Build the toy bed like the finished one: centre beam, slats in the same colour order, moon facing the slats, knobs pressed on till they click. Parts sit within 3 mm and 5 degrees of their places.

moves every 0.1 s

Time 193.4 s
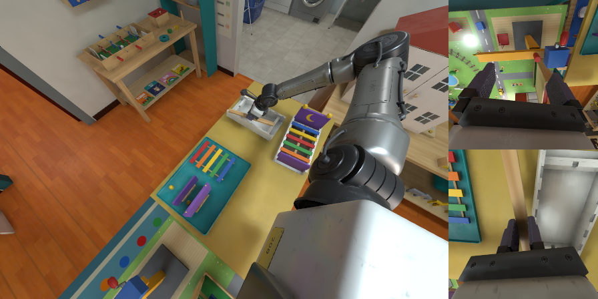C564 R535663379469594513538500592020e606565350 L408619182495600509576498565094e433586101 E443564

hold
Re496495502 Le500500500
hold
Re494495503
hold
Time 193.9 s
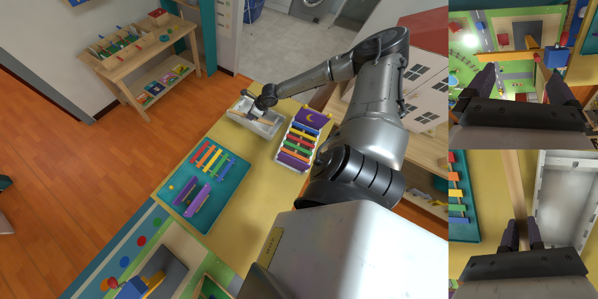C564 R534663379468594513538500592020e604563351 L408619182495600509576498565094e433586101 E443564

Re494493503
Re494493503
Re491492504
Re491491504
Re490489504
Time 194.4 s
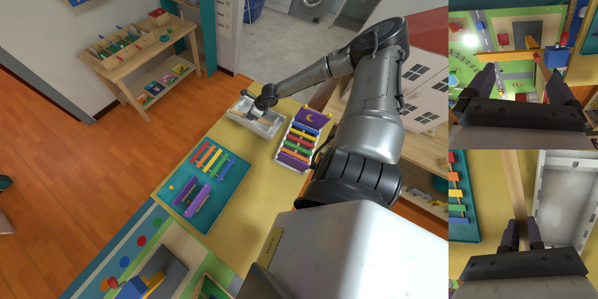C564 R534663379468594513538500592020e600559352 L408619182495600509576498565094e433586101 E443564

R499500501500499501500e492491503
R498501502501497502500e495498502
R496501505504495503500
R494502508506492504500
R492503511508490506500
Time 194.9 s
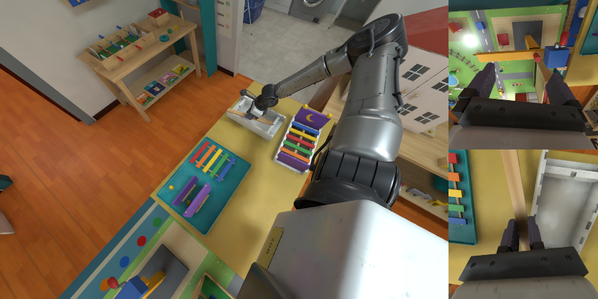C564 R533664381463592515531497595020e598559353 L408619182495600509576498565094e433586101 E443564

R492503513509488507500
R492503514511487508500
R492503515512488508500
R492502516512488507500
R494502516513489507500
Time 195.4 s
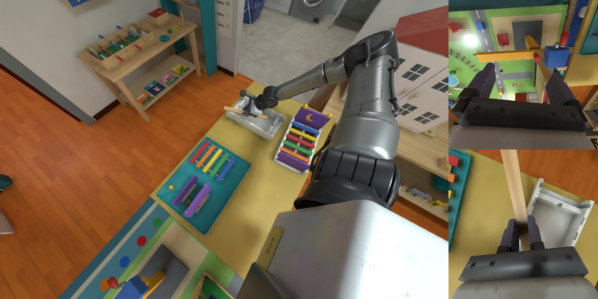C564 R528665389447582522511480597020e602567352 L408619182495600509576498565094e433586101 E443564

R495501516514490506500
R496501516515490505500
R496501517516491505500
R498501517516492505500
R499500516517493504500
